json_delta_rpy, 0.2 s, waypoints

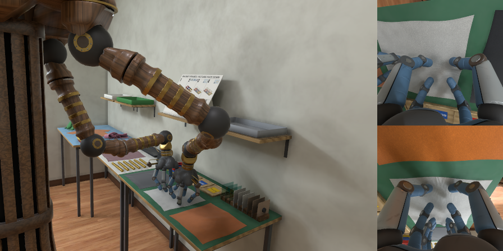R 595 -98 24, 3 20 -98, -61 78 14, 60, tips 0 -39 179, 40 1 179, 0 41 179, -39 0 179. L 612 47 25, -3 -20 -98, -62 78 -14, 64, tips 0 44 179, 39 0 179, 0 -39 179, -40 0 179. Base. Camera -209 -1042 627, 65 74 -17, 76 -65 5

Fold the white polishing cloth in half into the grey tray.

{"right": {"position": {"x": -1.0, "y": -1.1, "z": -2.9}, "rotation": {"roll": 0.4, "pitch": 0.1, "yaw": 0.0}, "grip": 0.26, "thumb": {"thumb_x": 0.0, "thumb_y": 6.0, "thumb_z": 0.0}, "index": {"index_x": -6.0, "index_y": -1.0, "index_z": 0.0}, "middle": {"middle_x": 0.0, "middle_y": -6.0, "middle_z": 0.0}, "ring": {"ring_x": 6.0, "ring_y": 0.0, "ring_z": 0.0}}, "left": {"position": {"x": 0.5, "y": 2.0, "z": -3.7}, "rotation": {"roll": -0.5, "pitch": -0.2, "yaw": -0.2}, "grip": 0.31, "thumb": {"thumb_x": 0.0, "thumb_y": 1.7, "thumb_z": 0.5}, "index": {"index_x": -5.0, "index_y": 0.0, "index_z": 0.0}, "middle": {"middle_x": 0.0, "middle_y": 5.0, "middle_z": 0.0}, "ring": {"ring_x": 6.0, "ring_y": 0.0, "ring_z": -1.0}}, "base": {"forward": 0.1, "left": 0.1, "turn_left": 0.0}}
